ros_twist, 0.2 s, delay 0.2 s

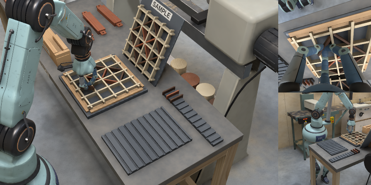R 328 234 67, 0 0 -100, 71 70 0, 0, tips 0 -11 146, 5 5 145, -5 5 145. Base. Camera -65 -781 1092, 38 59 -71, 84 -55 -1

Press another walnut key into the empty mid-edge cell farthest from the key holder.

twist: {linear: {x: 0.000, y: 0.000, z: -0.003}, angular: {x: 0.00, y: 0.00, z: 0.00}}
gripper: {position: 0.029}
thumb: {thumb_x: 0.000, thumb_y: 0.000, thumb_z: 0.000}
index: {index_x: 0.000, index_y: 0.000, index_z: 0.000}
middle: {middle_x: 0.000, middle_y: 0.000, middle_z: 0.000}
cmd_vel: {linear: {x: 0.000, y: 0.000}, angular: {z: 0.00}}
